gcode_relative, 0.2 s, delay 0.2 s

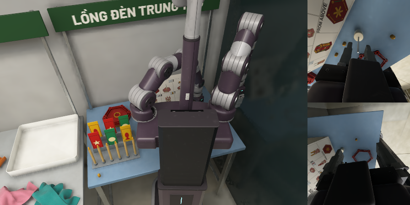R 260 -312 276, 0 0 -100, -93 -38 0, 94. L 364 -118 107, -1 0 -100, -76 -65 0, 36. Base. Camera -665 77 1140, 72 6 -69, 4 -100 -5

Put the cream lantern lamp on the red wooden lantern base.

T2 G91 G1 X0.6 Y0.1 Z-4.4
